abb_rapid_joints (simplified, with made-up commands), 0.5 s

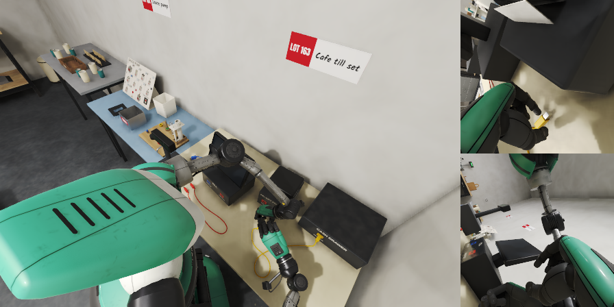R joints 34 29 -48 93 139 -57 -122, 400 87 165, 15 91 -39, -48 41 77, 16, tips 15 25 125, 15 68 125, 6 44 74, -10 40 66, -22 39 60. L joints 96 21 -122 76 -73 93 -28, 441 144 24, -27 -26 -93, 34 -93 16, 11, tips 15 -28 125, 15 -65 126, 6 -43 74, -10 -40 66, -21 -39 60. Torso joints 291. Base. Camera 163 -207 963, 19 65 -74, 96 -26 2
T_ROB_R: MoveAbsJ [34.2,28.8,-48.5,93.3,139.1,-56.8,-122.3], v10, fine, tool0;
T_ROB_R: g_MoveTo 15.6;
T_ROB_R: Set_thumb [14.6,25.4,124.6];
T_ROB_R: Set_index [15.0,68.1,125.3];
T_ROB_R: Set_middle [6.3,43.8,74.1];
T_ROB_R: Set_ring [-9.9,40.2,65.7];
T_ROB_R: Set_little [-21.6,39.4,59.6];
T_ROB_L: MoveAbsJ [96.3,20.7,-122.1,75.5,-73.0,92.9,-28.2], v10, fine, tool0;
T_ROB_L: g_MoveTo 11.2;
T_ROB_L: Set_thumb [14.7,-28.1,124.8];
T_ROB_L: Set_index [15.3,-65.2,125.6];
T_ROB_L: Set_middle [6.2,-43.5,74.5];
T_ROB_L: Set_ring [-9.8,-40.1,65.8];
T_ROB_L: Set_little [-21.5,-39.1,59.5];
Set_torso [291.1];
Set_base [0.0,0.0,0.0];

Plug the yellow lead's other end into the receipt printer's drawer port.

T_ROB_R: g_MoveTo 15.3;
T_ROB_R: Set_thumb [14.8,25.3,124.5];
T_ROB_R: Set_index [14.8,67.9,125.3];
T_ROB_R: Set_middle [6.2,43.4,73.6];
T_ROB_R: Set_ring [-9.9,40.1,65.7];
T_ROB_R: Set_little [-21.1,39.5,59.2];
T_ROB_L: MoveAbsJ [95.5,20.3,-122.3,74.7,-73.4,92.4,-28.5], v20, fine, tool0;
T_ROB_L: g_MoveTo 5.7;
T_ROB_L: Set_thumb [15.1,-33.4,124.5];
T_ROB_L: Set_index [15.6,-61.3,125.4];
T_ROB_L: Set_middle [6.3,-43.5,74.7];
T_ROB_L: Set_ring [-9.9,-40.1,65.9];
T_ROB_L: Set_little [-21.0,-39.1,58.8];
